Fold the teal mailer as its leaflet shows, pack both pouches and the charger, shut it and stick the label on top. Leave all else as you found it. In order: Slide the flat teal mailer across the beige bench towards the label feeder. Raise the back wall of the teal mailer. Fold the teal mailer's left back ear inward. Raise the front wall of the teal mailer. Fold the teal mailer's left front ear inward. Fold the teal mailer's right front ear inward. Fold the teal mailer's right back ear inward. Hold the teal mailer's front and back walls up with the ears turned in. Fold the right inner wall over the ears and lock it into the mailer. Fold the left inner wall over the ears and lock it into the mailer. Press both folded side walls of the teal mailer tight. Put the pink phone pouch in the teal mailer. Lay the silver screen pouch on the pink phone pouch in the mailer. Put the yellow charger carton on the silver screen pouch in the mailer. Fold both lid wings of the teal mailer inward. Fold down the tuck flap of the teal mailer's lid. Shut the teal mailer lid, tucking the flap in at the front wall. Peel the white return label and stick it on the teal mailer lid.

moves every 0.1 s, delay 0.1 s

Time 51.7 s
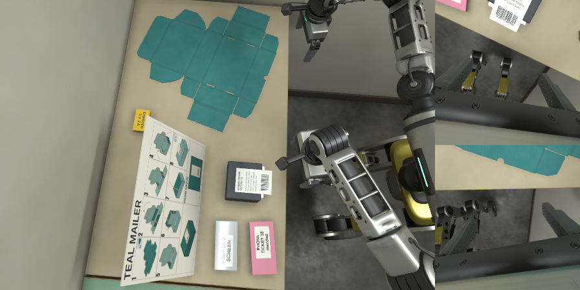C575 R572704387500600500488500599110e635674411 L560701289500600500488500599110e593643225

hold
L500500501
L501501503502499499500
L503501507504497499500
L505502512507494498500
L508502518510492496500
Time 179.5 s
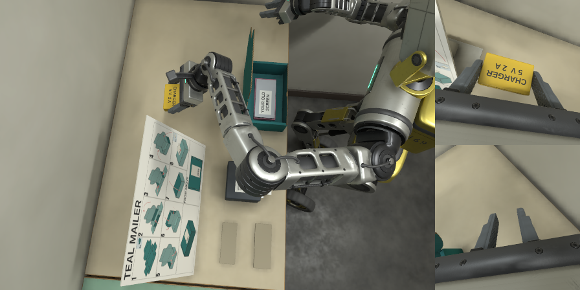C575 R546721431435566537550500587032e634727437 L473704341442582499498500600081e526648272

L533475494501498483500e507486493
L531476499501496484500
L520485501500497490500
hold
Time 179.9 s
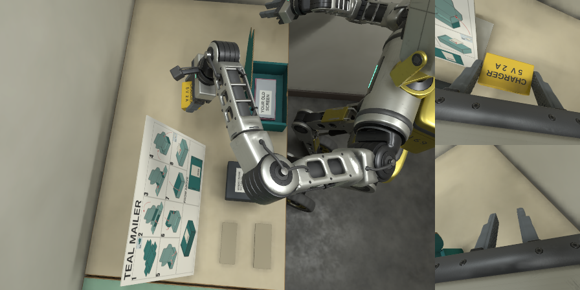C575 R546721431434566537550500587032e635727437 L485695338461592499495500600081e528644270

L500501500500499499500
hold
L500500500 B499500501
B492500507
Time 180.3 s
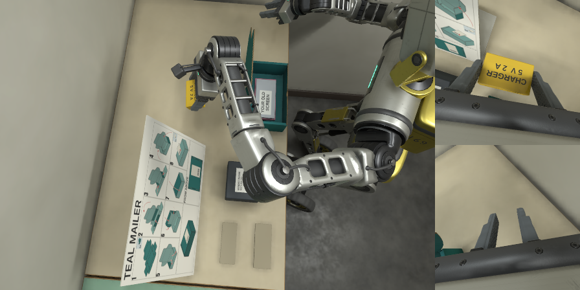C575 R546721431435566537550500587032e635727437 L487694338464593498494500600081e529643271

B479500519
B465499531
R501498498 L502498497 B453498542
L501499498 B445498549
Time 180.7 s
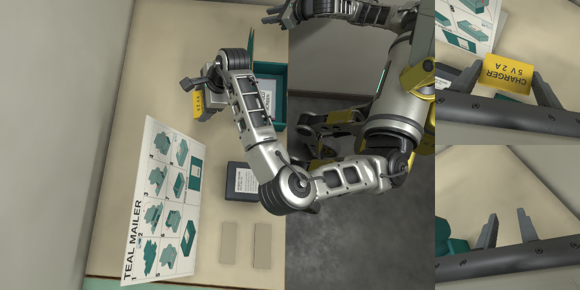C575 R548721423433566534545500589032e636727433 L494694327464593496488500599081e539643262

B442497552
B443497551
B448498547
B457498539
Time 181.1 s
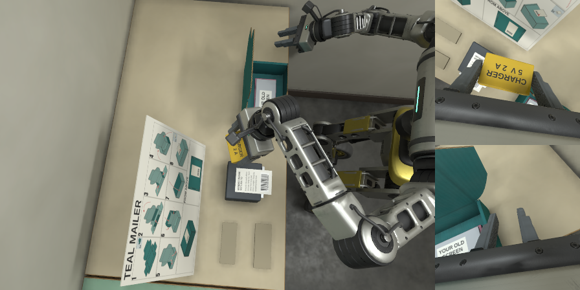C575 R558721399428566523530500595032e643727423 L520694296465593490473500596081e574643238

B469499529
B483499516
R499501501 L498501502
hold
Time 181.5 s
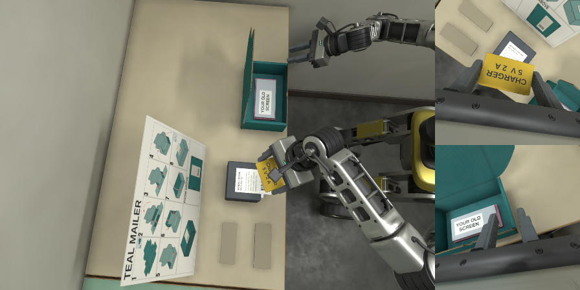C575 R565720386426566516521500598032e648727418 L537693280466593487464500593081e597643227

hold
hold
hold
hold
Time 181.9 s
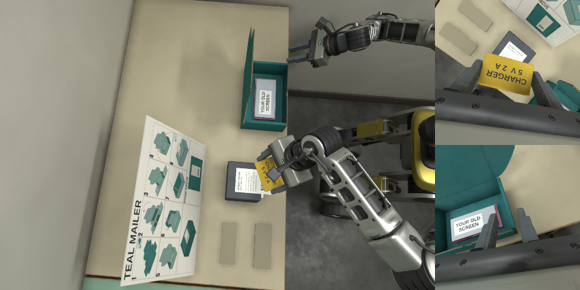C575 R565721387426566516522500598032e648727418 L536694280466593487465500593081e596643228

R506491505500492500503 L505509519499504503500
R512482510500484501506 L511519539498509507500
R514480513499482501500 L513522547498510509500
R512480511499482500503 L513521546498510508500e489499526
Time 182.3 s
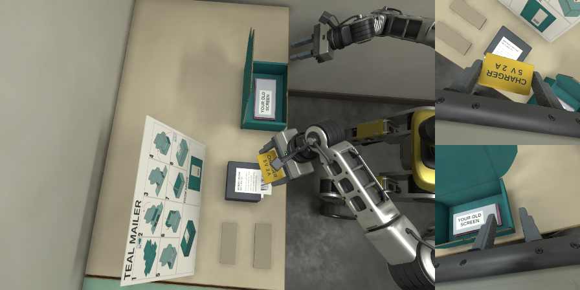C575 R567717389425565507510500600038e652724423 L539698289461591488471500596081e594644232

R508483509500482500500 L512521545498510508500e489499531
R503487509500482501503 L511522546499509508500e488502534
R496490509500482501500 L508522547499509507500e488505537
R491492509499482501504 L506521547499508507500e490507541
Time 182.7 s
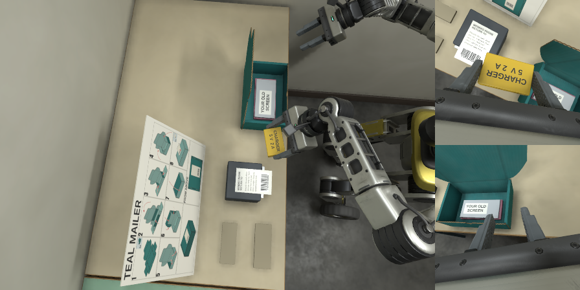C575 R571709393425565486482500598044e662716432 L544708309448585492485500599081e589644245

R486495508499481501500 L503521547499506506500e492509543
R483497508500481501503 L501521547500505506500
R480500507500482501500 L499521547500505506500
R478502506500482501503 L499521547500505506500
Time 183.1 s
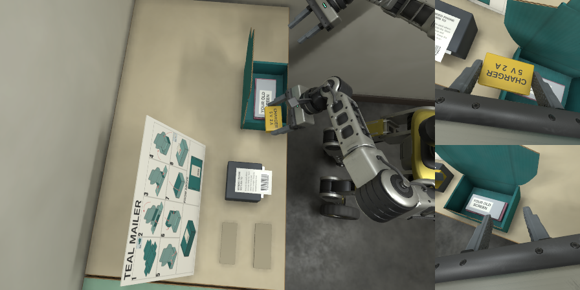C575 R565707397431564465455501589051e660713434 L546717330439579497495500600081e585648264

R476503507500482501500 L498521547500505506500e503517545
R475503507500482501503 L497521545500504505500
R475503507500482501500 L497524536500503504500
R475504508500482501503 L496527527
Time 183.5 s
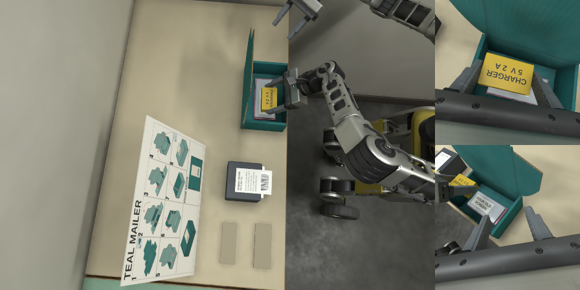C575 R555708400443563447432501573057e648711431 L545727351433574501501501600081e586657284

R475504508500482501500 L495528519
R475504508500483501504 L495527514e502531512
R478503507500485501500 L497520508
R481503507501487501500 L499513502
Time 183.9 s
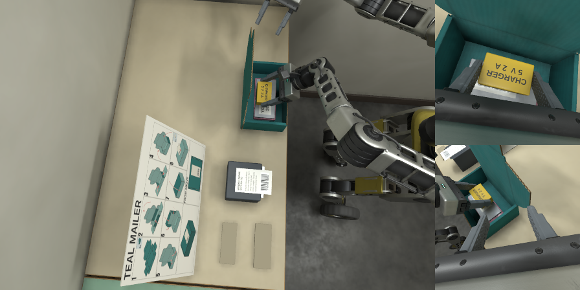C575 R543709404461561431413500549064e627701423 L543740361432573501503500600081e588672295

R485502506501489501500 L500508500500500501515
R492502503500494500500
hold
R500501501
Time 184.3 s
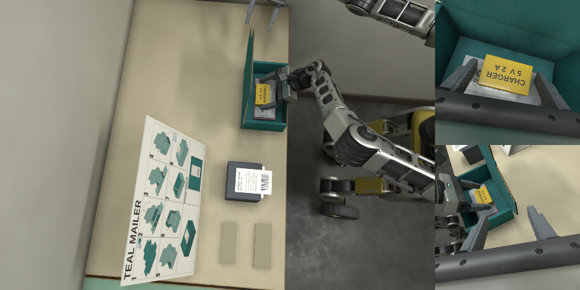C575 R537710405470561426407499537064e619692419 L543743361431573502503501600096e588673295

hold
hold
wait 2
R500500501 L499501499
hold
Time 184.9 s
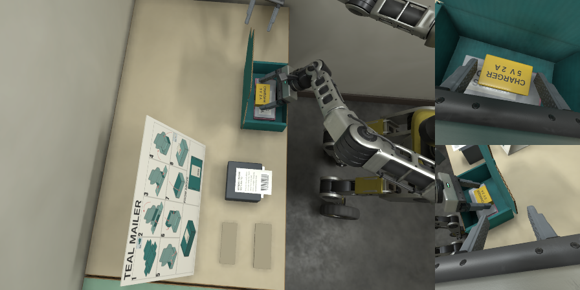C575 R537710406470561427407499537064e619693419 L543743361431573502503500600096e588673295

hold
R501500500 L500481500
L500462498500501500497
L500458489501506501500e493467475
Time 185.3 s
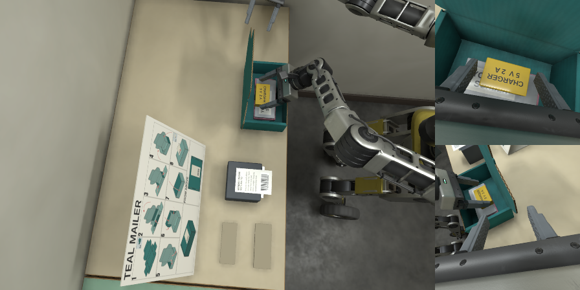C575 R538710406470561427407499537064e619693419 L543737361431572502503500600095e588672294

L499464477501511501497
L498473464501517501500
L499482456501522502496
L500486452501523502500e499483423
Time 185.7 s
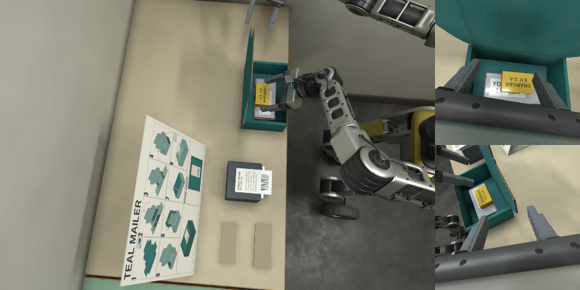C575 R538710406470561427407499537064e619693419 L543722346432571521528499596086e583656268

L501486452502524502495e508486423
L501487454502524502500e516490425
L500488457501524501496e522493433
L496489465501524501500e523491449
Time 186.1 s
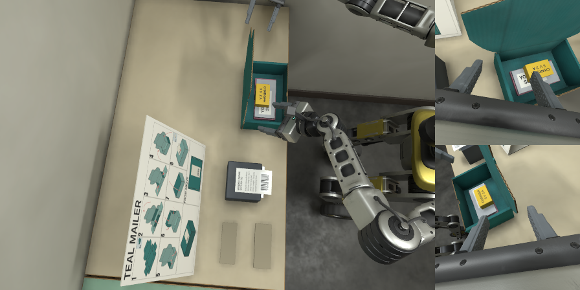C575 R538710406470561427407499537064e619693419 L543716326443568546561498579077e589652236

L493491474501523502496e521484468
L492493485501518502500
L493496494501513501500e507485500
L492497497501511501500e502494501
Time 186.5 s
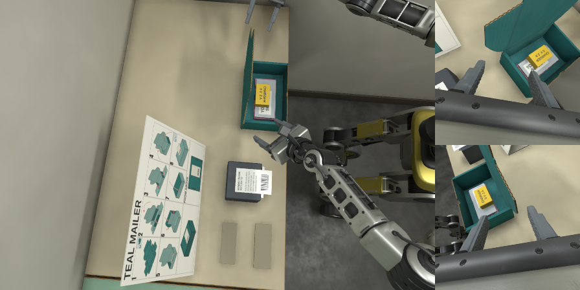C575 R538710406470561427407499537064e619693419 L540713318455566561579498561073e595646228

L491496497501510502500e499512492
L491497498501512502496e496533484
L489498500500516501500
L486497501501518502495
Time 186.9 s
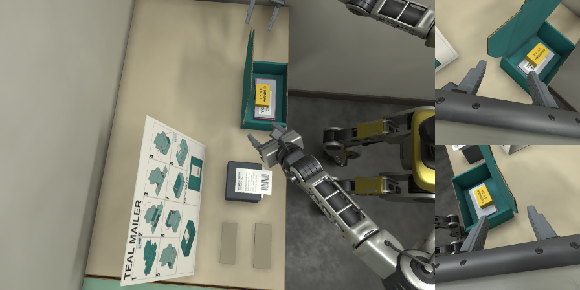C575 R538710406470561427407499537064e619693419 L536712317465564568589499546069e595652224

L483496501501521502500
L482496501501523503500
L488497502502516502500
L496499501501506501500
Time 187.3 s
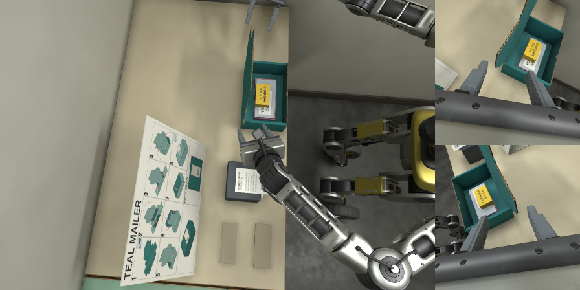C575 R538710406470561427407499537064e619693419 L529710318486562577599501517064e590669226

hold
hold
hold
hold
Re500500500 Le500512499
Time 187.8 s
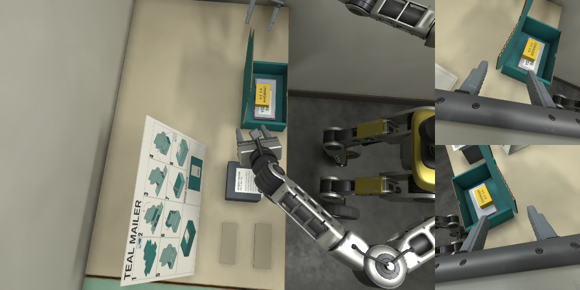C575 R538710406470561427407499537064e619693419 L528710318488562578599501515064e589671227

Re500500500 Le500521499
L500500500e500522501
Le500520502
Le500517502
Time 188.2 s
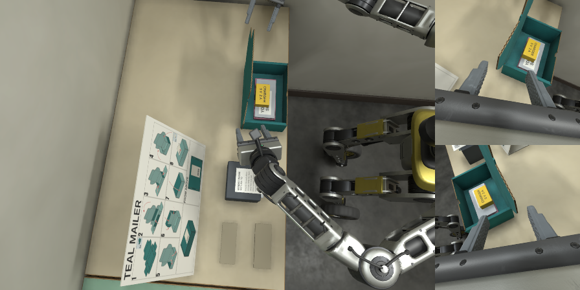C575 R538710406470561427407499537064e619692419 L528710318488562578599501515064e589678227

Le500518503
Le501520504
Le501521506
L500501500
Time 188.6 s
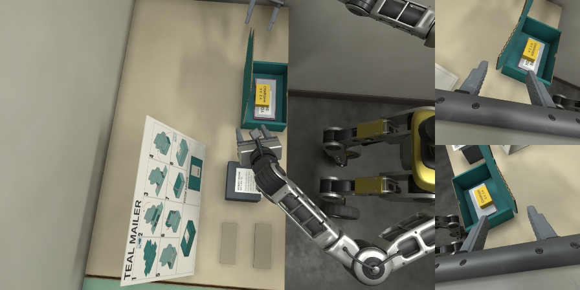C575 R538710406470561427407499537064e619693419 L528710318488562578599501515064e589686228

hold
hold
hold
hold
Re496503495
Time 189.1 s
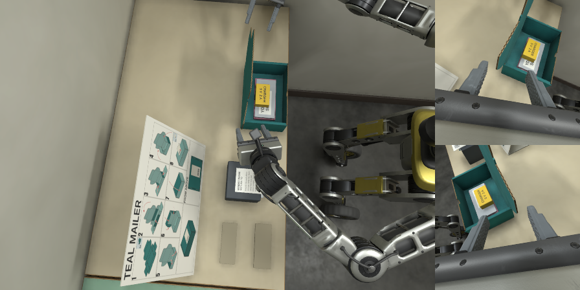C575 R538710406470561427407499537064e619693419 L528710318488562578599501515064e589689229

hold
hold
hold
R497506493 L499506509
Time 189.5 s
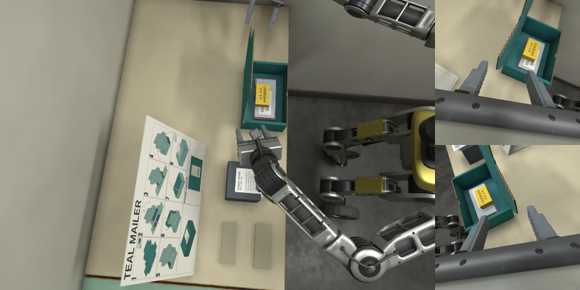C575 R538710406470561427407499537064e618694418 L529710318488562578599501515064e589689229

R494513485 L497513517
R492516482 L496516520500501500500
R492515482 L496515519
R493514482 L497515518
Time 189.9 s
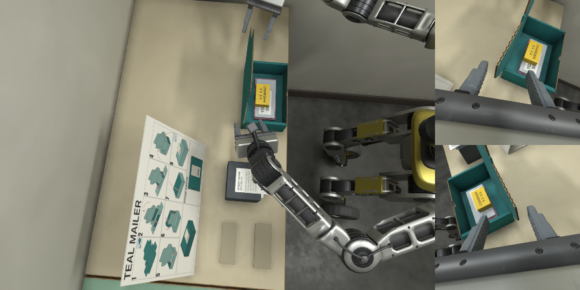C575 R535715400470561427407499537064e618697415 L527715325488562578599501514064e588691234

R494513484500500500468 L497514517501500500468
R496509490 L499508511
hold
L500500500
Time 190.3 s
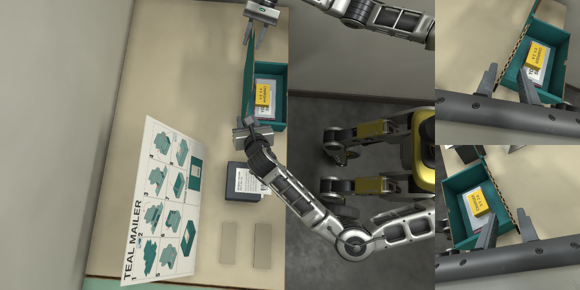C575 R533720394470561427407499537032e617700412 L526720331489561578599501514032e586694240

R500499500500501500468 L500500500499500500468
hold
hold
hold
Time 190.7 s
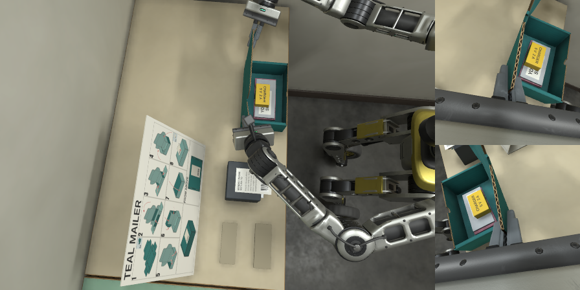C575 R533720394470561427407499538002e617700412 L526720331489561578599501514002e586694240

hold
hold
R500500500500501500500 L500500500500498500500
R501501499500509500500e512520502 L501500501500491500500
R502501498500518500500 L502500501500483500500
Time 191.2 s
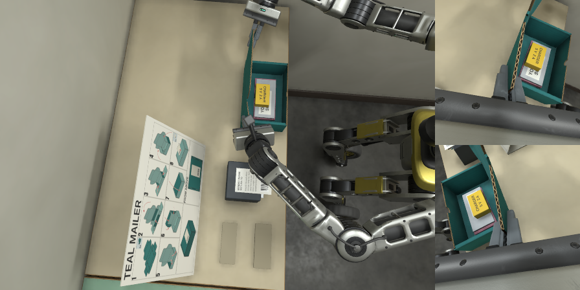C575 R533720394466561429410499543002e619704413 L526720331484561577598501520002e587694238

R504501497500522500500 L504500502500480500500
R504501497500522500500 L504500502500480500500
R503501497500522499500 L504500502500480499500
R503501497500521499500 L504500502500480499500
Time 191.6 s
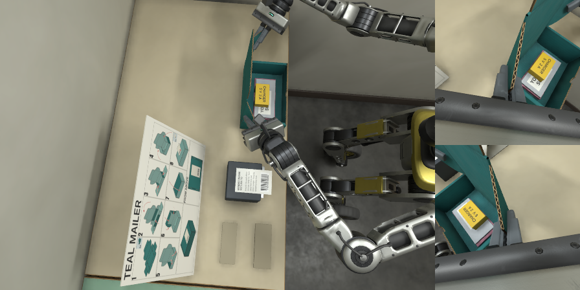C575 R534720393446560441426499567002e628714415 L528720331463561570589502546002e588692233

R503501497500521500500 L504500503500480500500
R503501497500522500500 L503501503500480500500e497502509
R502501497500522500500 L503501503500480500500
R502501496500521500500 L502501503500479500500
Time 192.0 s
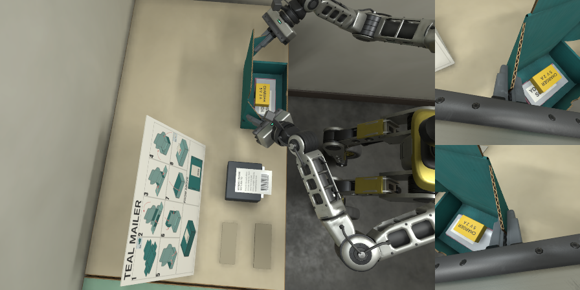C575 R536720391429560462452499588002e637722415 L530720333443560556571502571002e588692234

R502502496500521501500 L502501503500479500500
R502502496500521501500 L502500503500480500500
R502502496499520503500 L502500503501480501500
R502502496499520504500 L502501503501479501500
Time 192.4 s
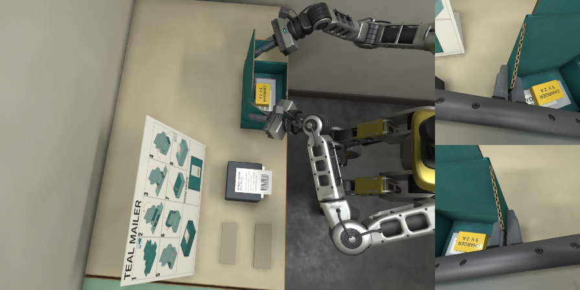C575 R537720390420558487483499599002e639727411 L531720334427558536545502589002e586696243

R503503496499520506500 L502501503501480501500e496505529
R504504497499518510500 L503502503502480502500
R506506497499514515500 L505503503503481504500
R508508499500509519500 L506504503503484507500
